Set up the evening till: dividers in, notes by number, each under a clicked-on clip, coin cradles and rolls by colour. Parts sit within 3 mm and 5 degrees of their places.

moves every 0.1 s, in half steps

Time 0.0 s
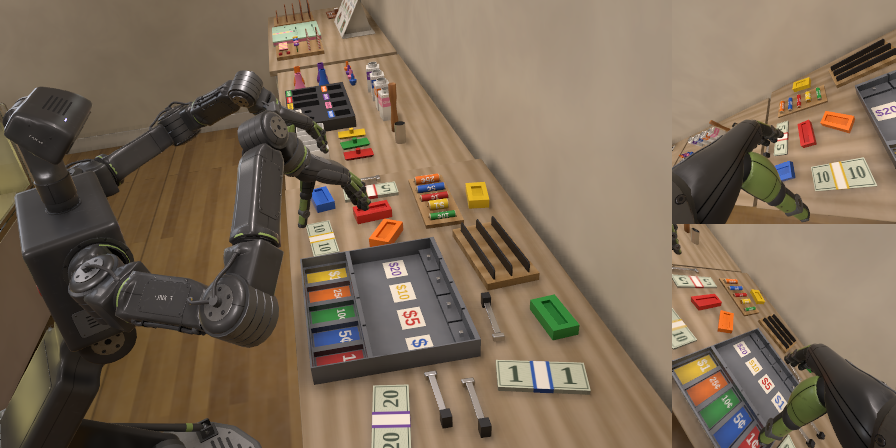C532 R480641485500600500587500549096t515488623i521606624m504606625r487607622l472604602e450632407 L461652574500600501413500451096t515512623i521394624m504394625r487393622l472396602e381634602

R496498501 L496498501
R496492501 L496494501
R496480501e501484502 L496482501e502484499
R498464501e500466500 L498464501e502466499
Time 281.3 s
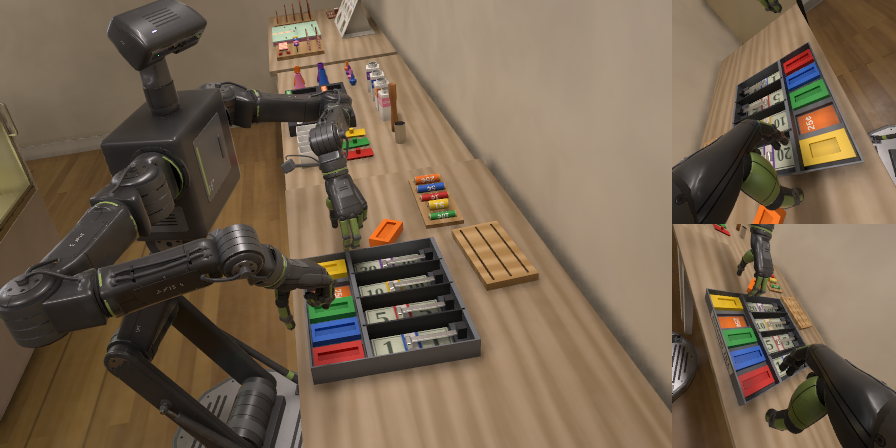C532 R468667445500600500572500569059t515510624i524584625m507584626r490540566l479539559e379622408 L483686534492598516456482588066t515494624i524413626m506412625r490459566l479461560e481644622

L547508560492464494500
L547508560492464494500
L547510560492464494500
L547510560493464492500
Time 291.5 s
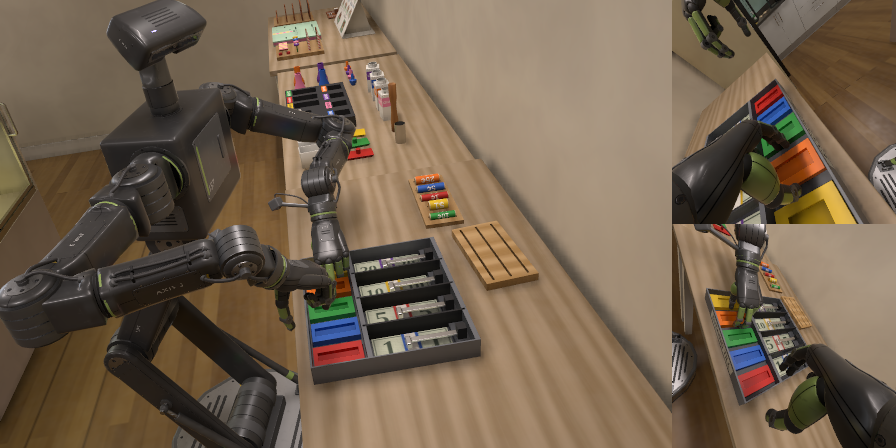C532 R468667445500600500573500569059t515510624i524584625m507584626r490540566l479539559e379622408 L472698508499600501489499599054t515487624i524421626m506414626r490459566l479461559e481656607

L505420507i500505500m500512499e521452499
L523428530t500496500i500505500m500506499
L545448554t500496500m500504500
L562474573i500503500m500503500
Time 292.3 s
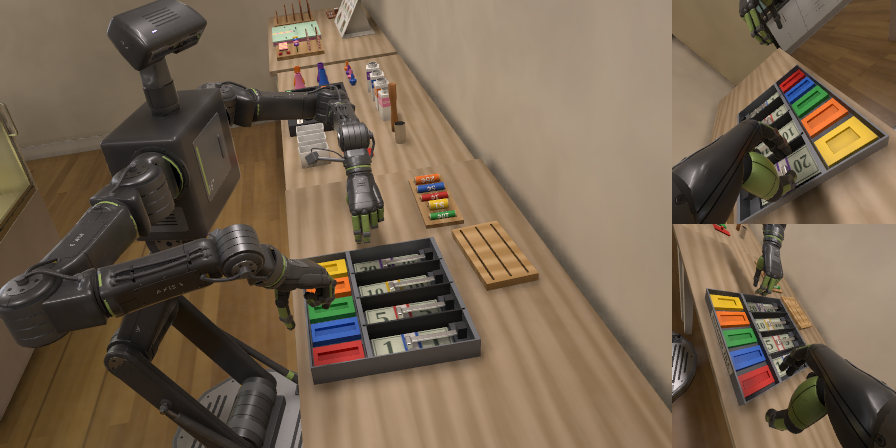C532 R468667445500600500572500569059t515510624i524584625m507584626r490540566l479539559e379622408 L495686534499600501490499599024t515471623i523432624m506431624r490460565l479461559e478643629

L573506584m500496502r500500501l500500501
L575506586499500498500m500497501
L575506586e479488537
L573508586i500499500
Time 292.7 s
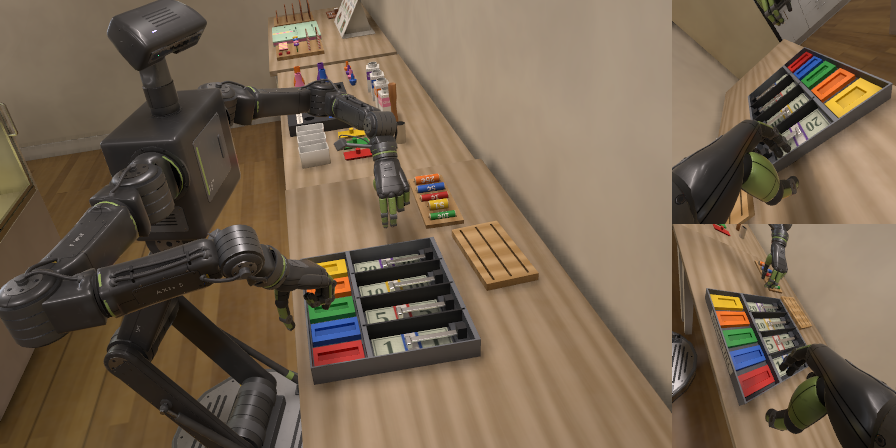C532 R468667445500600500573500569059t515510624i524584625m507584626r490540566l479539559e379622408 L511688552500600500490500599036t515479624i524428625m506427625r490460566l479461560e473642639

L573506586
L573506584500502500500
L573508586
L573506586
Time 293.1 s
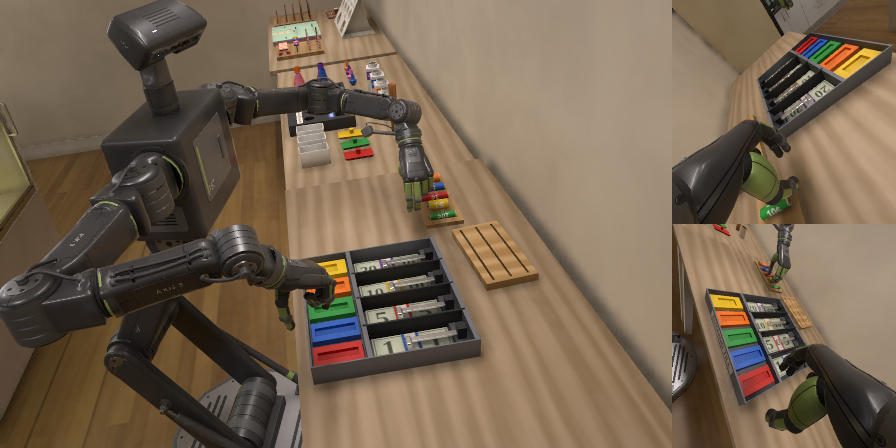C532 R468667445500600500573500569059t515510624i524584625m507584626r490540566l479539559e379622408 L527690571499600500491500600037t515479624i524427625m506427625r490460566l479461560e471642642

L573506584
L569506579
L562504573
L547504555e519490476
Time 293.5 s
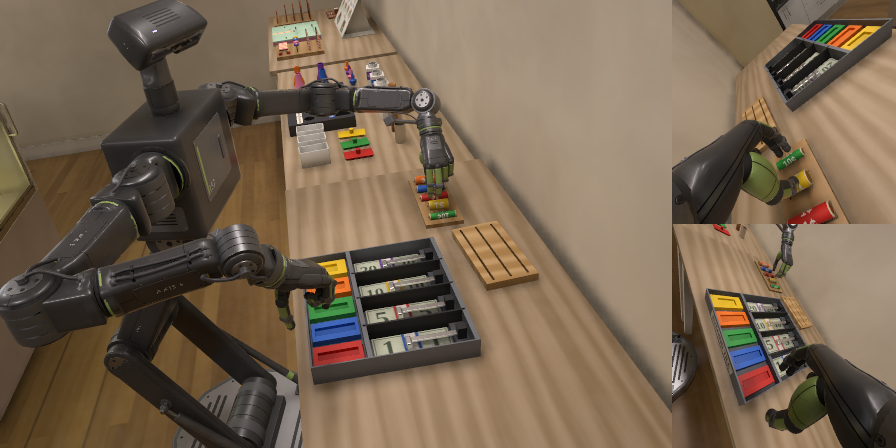C532 R468667445500600500573500569059t515510624i524584625m507584626r490540566l479539559e379622408 L540691585499600499491500600037t515479624i524427625m506427625r490460566l479461560e473642638

L532502537
L515498518
hold
L497498503
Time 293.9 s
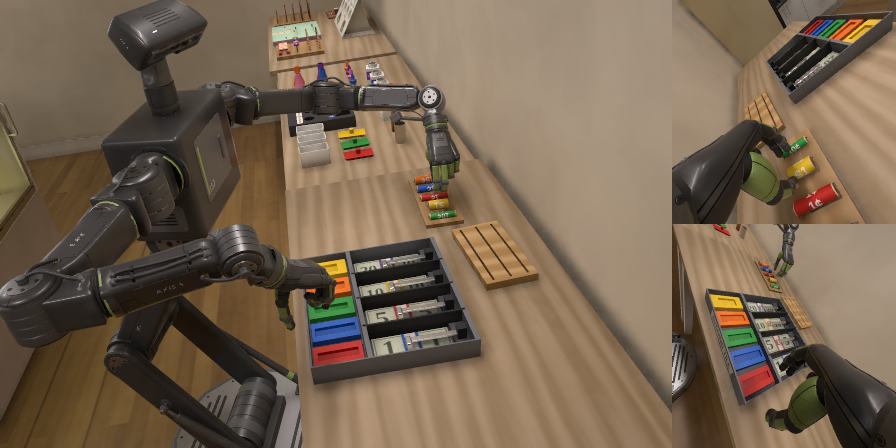C532 R468667445500600500572500569059t515510624i524584625m507584626r490540566l479539559e379622408 L545691590499600500491500600037t515479624i524427625m506427625r490460566l479461560e475640636

hold
hold
L498498501500502500500
hold
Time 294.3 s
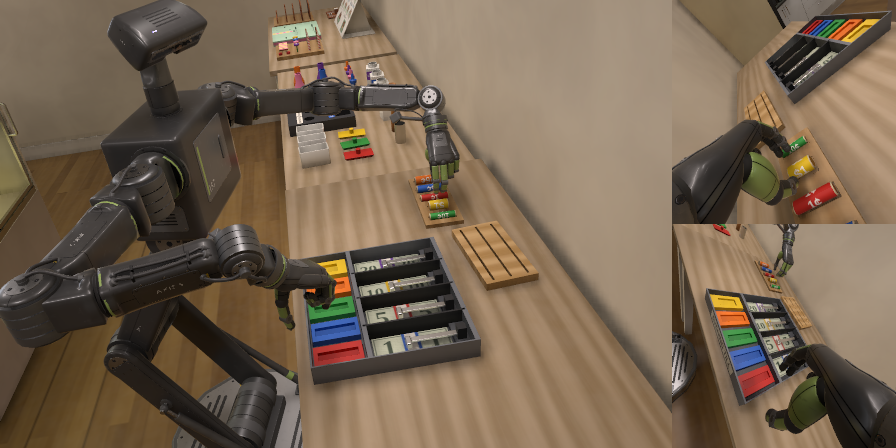C532 R468667445500600500573500569059t515510624i524584625m507584626r490540566l479539559e379622408 L545691590499600500492500600037t515479624i524427625m506427625r490460566l479461560e475640636

hold
hold
L499514498
L500532494499502498500
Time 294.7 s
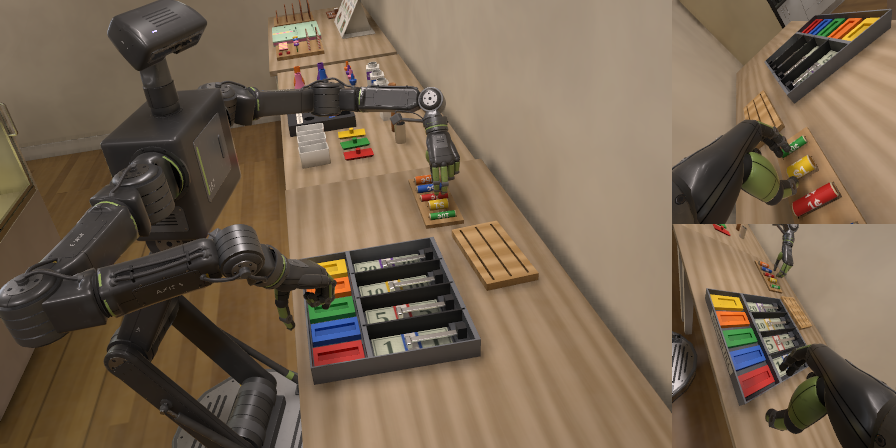C532 R468667445500600500572500569059t515510624i524584625m507584626r490540566l479539559e379622408 L545693590500600500492500600037t515479624i524427625m506427625r490460566l479461560e476641635

L498548494
L498554494
L497546499
L498530501
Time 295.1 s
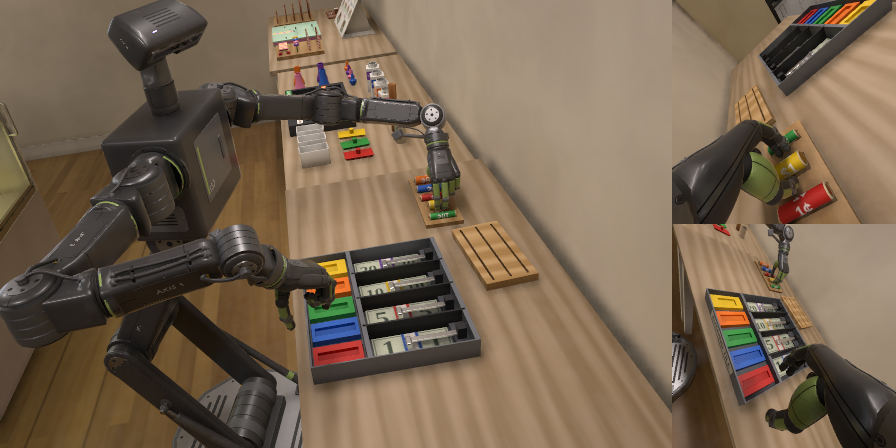C532 R468667445500600500572500569059t515510624i524584625m507584626r490540566l479539559e379622408 L545704589500600500493500600037t515479624i524427625m506427625r490460566l479461560e476646632

L498514501
hold
hold
Lt500496500i500504500m500505500
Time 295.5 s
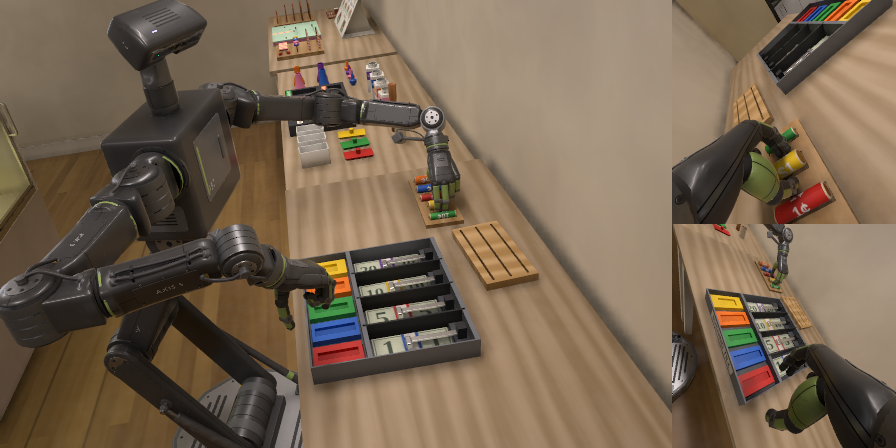C532 R468667445500600500572500569059t515510624i524584625m507584626r490540566l479539559e379622408 L545705589500600500493500600037t515479624i524427625m506428625r490460566l479461560e476647632

hold
Li500504500m500505500
Lt500496500i500504500m500505500
Li500504500m500505500
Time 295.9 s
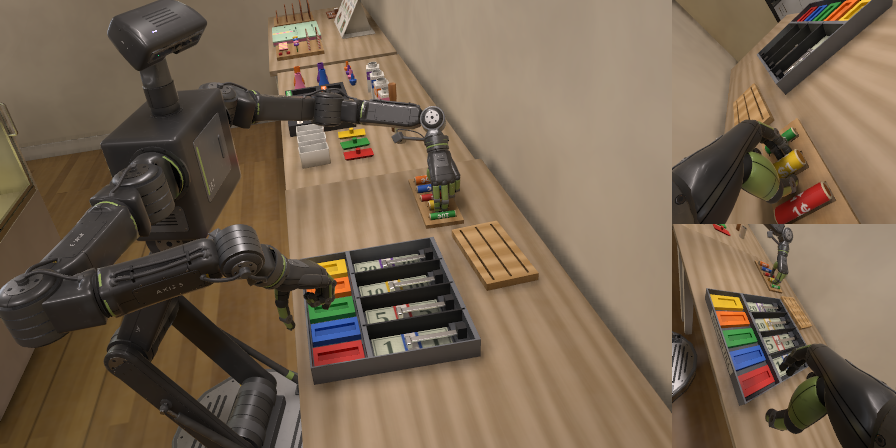C532 R468667445500600500573500569059t515510624i524584625m507584626r490540566l479539559e379622408 L545705589500600500493500600027t515476624i524433625m506434625r490460566l479461560e476647632

Lt500496500i500504500m500505500
Lt500496500i500504500m500499500
Lt500501500i500504500
Lt500499500i500499500m500501500
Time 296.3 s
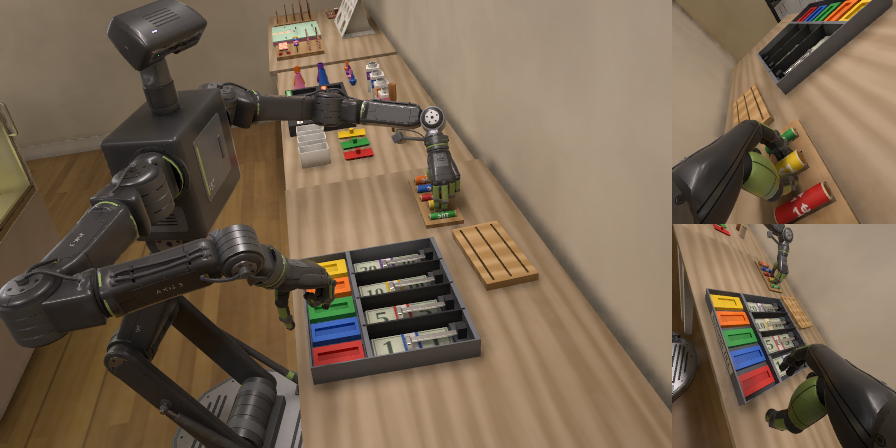C532 R468667445500600500572500569059t515510624i524584625m507584626r490540566l479539559e379622408 L545705589500600500493500600025t515475625i524436626m506434625r490460566l479461560e476647632

Lt501488498i499504499m500507498r500500499l500500499
Lt502477494i498509497m500512496r500500497l500500497
Lt503471490i498514496m499514494
Li498513495r500500497l501500497
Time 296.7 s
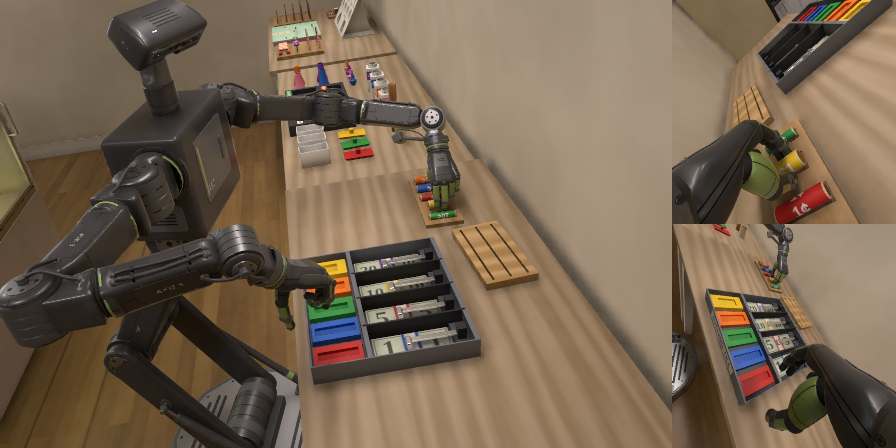C532 R468667445500600500572500569059t515510624i524584625m507584626r490540566l479539559e379622408 L545705589500600500493500600021t515473624i523436625m506437625r490460563l479461557e476647632

Lt502472490i498514495m499515494r500500497l501499498
Ll501499498
Lr500500497l500500498
Ll500500498
L499498503r499500497l500500498
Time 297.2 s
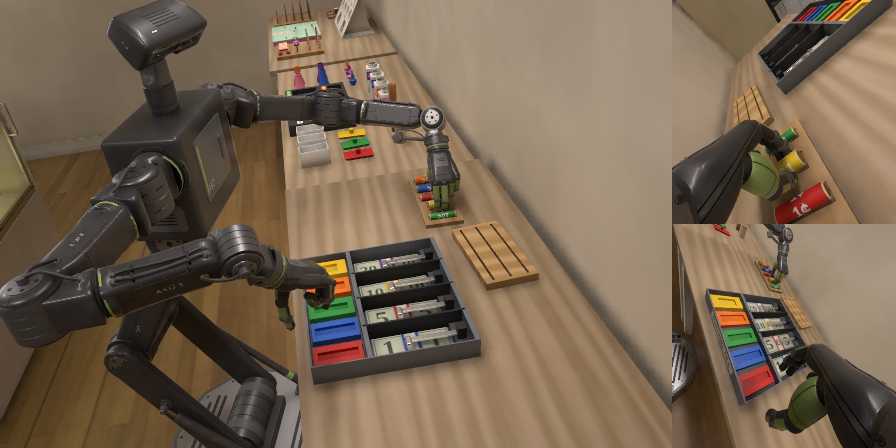C532 R468667445500600500572500569059t515510624i524584625m507584626r490540566l479539559e379622408 L545705589500600500493500600021t515473624i523436625m506437625r491460560l479460554e476647632

L499484503
L498464501r500499498l500499498
L497434499
L489416493e499462522
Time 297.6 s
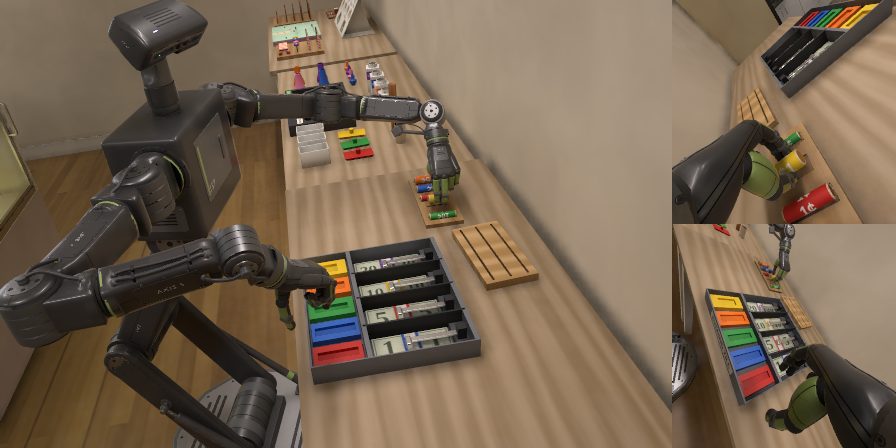C532 R468667445500600500573500569059t515510624i524584625m507584626r490540566l479539559e379622408 L545698589500600500493500600021t515473624i523436625m506437626r490459557l479459552e475644634

L463430473r499499499l500499499e487470534
L435458449e476488540
L420484435e474504535
L416496430500498500500t501472490r500498499e477502530
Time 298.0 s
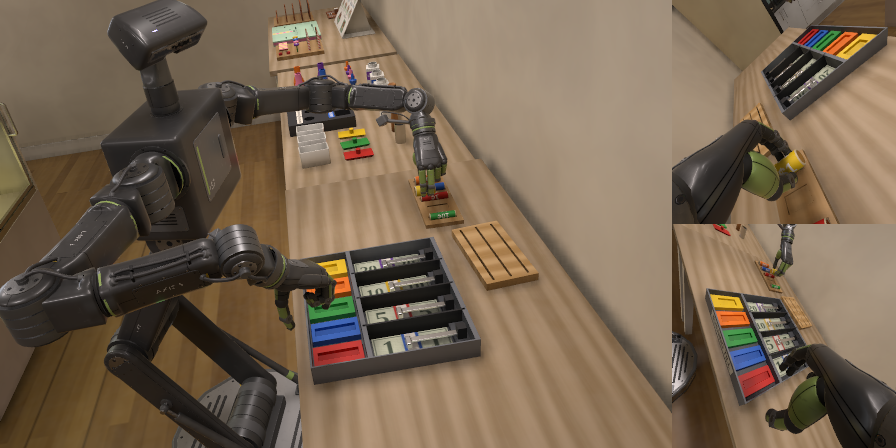C532 R467667445500600500572500569059t515510624i524584625m507584626r490540566l479539559e379622408 L533688579501600500493500600021t515473624i523436625m506437626r490458556l478458551e471640642

L413502429
L413502429498498501500
L413502429
L411502430
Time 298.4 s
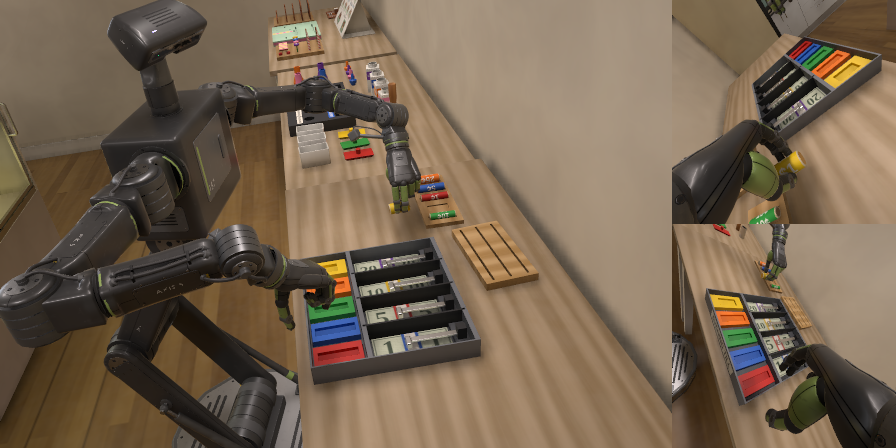C532 R468667445500600500573500569059t515510624i524584625m507584626r490540566l479539559e379622408 L517689565501600500491500600021t514473624i523437625m506437626r490457556l478458551e468641645

L414502431500498500500
L413502429
L413502429499498503500
L414504431
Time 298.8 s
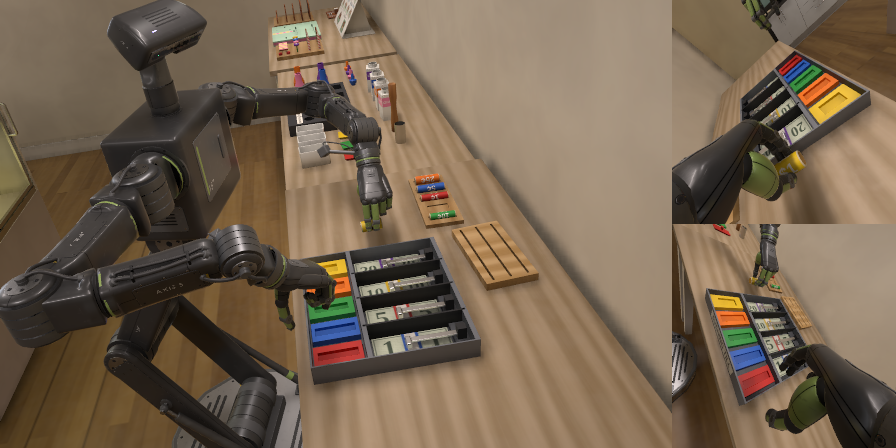C532 R468667445500600500572500569059t515510624i524584625m507584626r490540566l479539559e379622408 L499691550501600500490500599021t514473624i523437625m506437626r490457556l478458551e470644642

L414502431e523514462
L414502431498498501500e526516453
L417500434
L424502442500498500500
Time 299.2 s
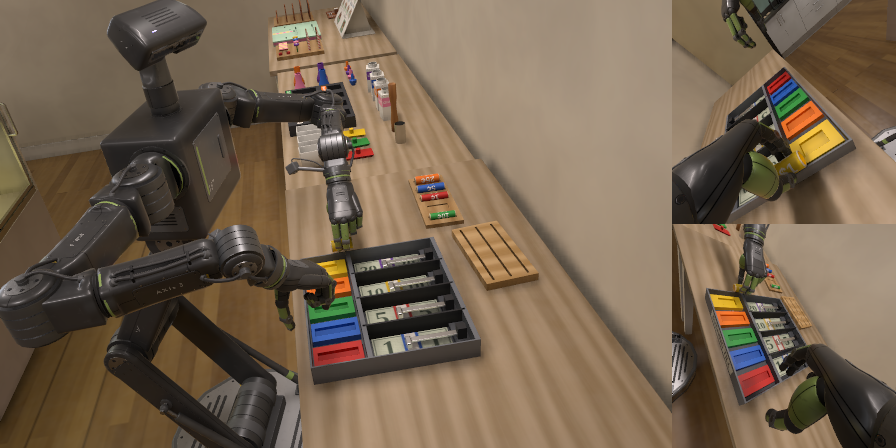C532 R468667445500600500572500569059t515510624i524584625m507584626r490540566l479539559e379622408 L479692532500600500489500599021t514473624i523437625m506437626r490457556l478458551e475648632

L444500456
L462500471
L481498488
hold
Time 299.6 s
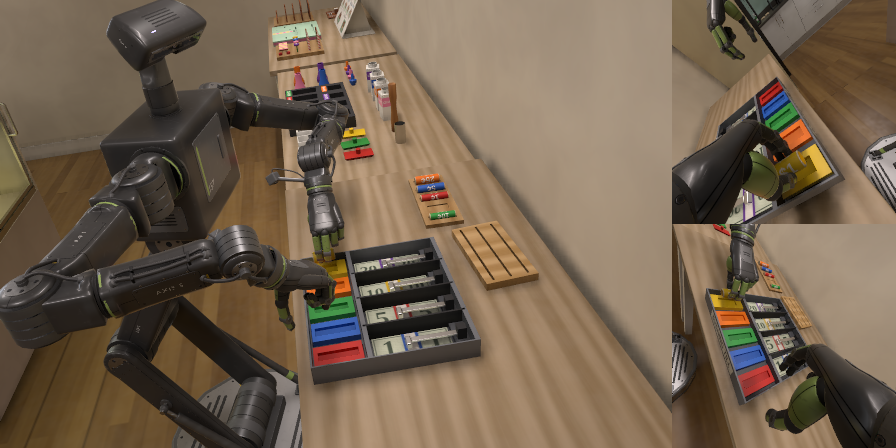C532 R468667445500600500573500569059t515510624i524584625m507584626r490540566l479539559e379622408 L470693525500600500488500599021t514473624i523437625m506437626r490457556l478458551e477652624

hold
hold
hold
hold
L500506500499502504500
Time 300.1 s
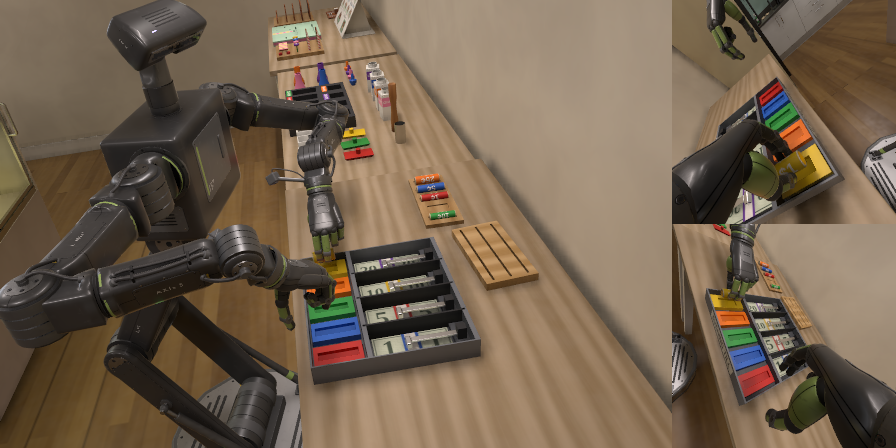C532 R468667445500600500572500569059t515510624i524584625m507584626r490540566l479539559e379622408 L470693525500600500488500599021t514473624i523437625m506437626r490457556l478458551e477652624

L500516500500504506500
L500522500500504506500
L498524501499502504500
L498522501
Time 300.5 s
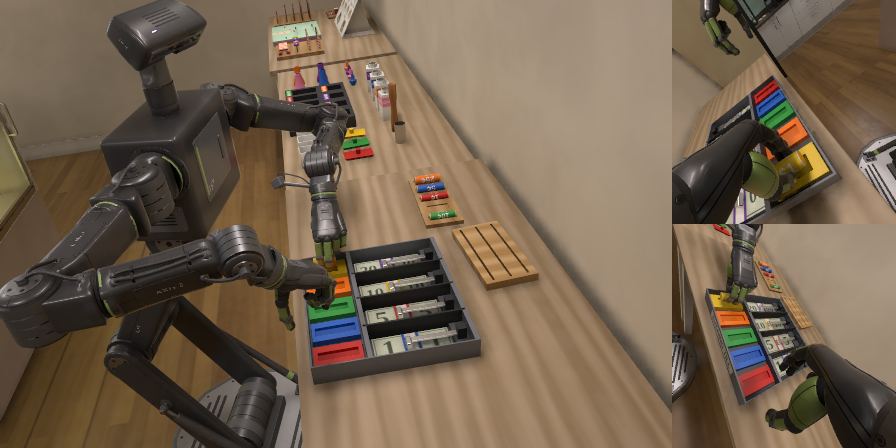C532 R468667445500600500573500569059t515510624i524584625m507584626r490540566l479539559e379622408 L470698525496600500490500600021t514473624i523437625m506437626r490457556l478458551e476654624

L499520503500500500500t502478493i500510497m499512495
Lt501493498i500503499m500504498
L499502503t500501500i500499500m500499500
L499500503t500503500i499497500m500496500
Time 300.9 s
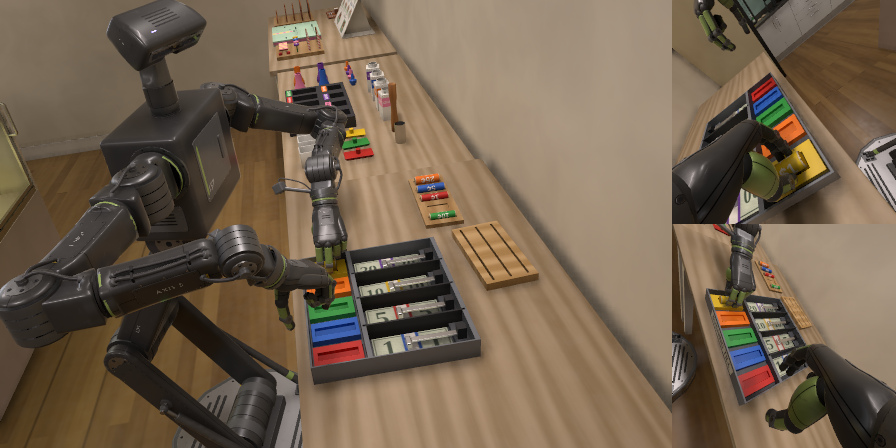C532 R468667445500600500572500569059t515510624i524584625m507584626r490540566l479539559e379622408 L470700525496600500490500600023t515475624i523436625m506437625r490457556l478458551e476655624

Lt500504500i499495500m500494501
Lt500504499i500493500m500491500r500502504l500502504
Lt500502499i501496500m501491500l500501503
Lt501500500m501492500r500502507l501502506
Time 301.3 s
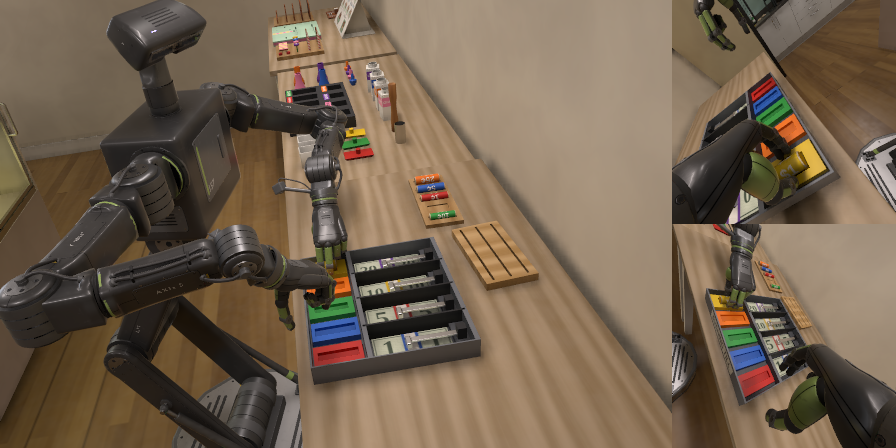C532 R468667445500600500573500569059t515510624i524584625m507584626r490540566l479539559e379622408 L470700525496600500490500600033t514478624i522430625m506431625r490458558l478459553e476655624

Li501500500r500500504
Lr500500504l500500503
Lt500499500m500501500r500500502l500500502
Lm500503500r500500502l500500502
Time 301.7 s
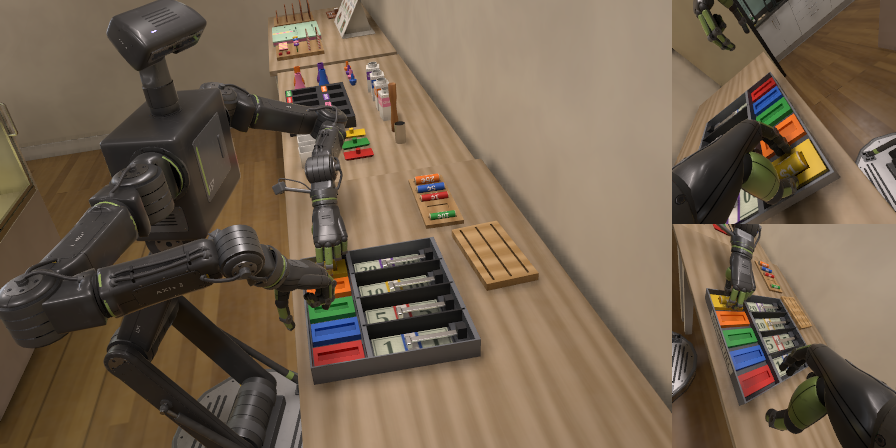C532 R468667445500600500572500569059t515510624i524584625m507584626r490540566l479539559e379622408 L470700525495600500490499600035t515478624i524430625m507426625r490459564l478460558e476655624

Lt500499500m500504500r500500502
hold
Lt500493499i500502500r500501501
L499496503m499502499r500501499l501500499
L499484503t500501500i500499500m499502500r500501500l501500501
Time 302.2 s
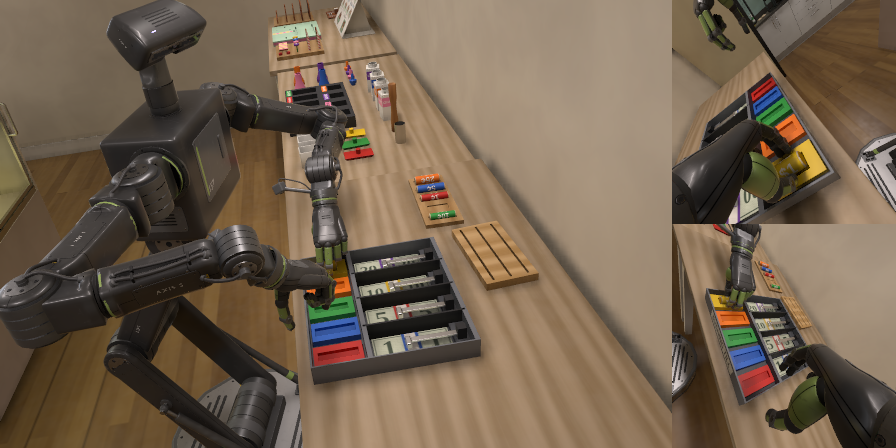C532 R468667445500600500572500569059t515510624i524584625m507584626r490540566l479539559e379622408 L470700525495600500490499600029t515474624i524431625m507429625r490460566l478461559e476655624

L499466503t500505500i500497500m499500500
L499442503t500506501m500499501r500500501
L505428509t500503500
L529438528
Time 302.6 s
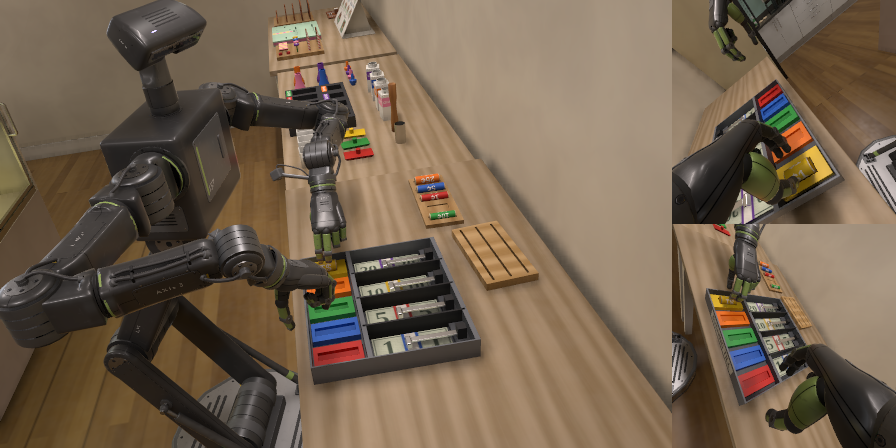C532 R468667445500600500572500569059t515510624i524584625m507584626r490540566l479539559e379622408 L471690525496600500490500600035t515479624i524428625m506428626r490460566l479461560e478650624

L554456549
L570480564
L578496570499500498500
L579504572
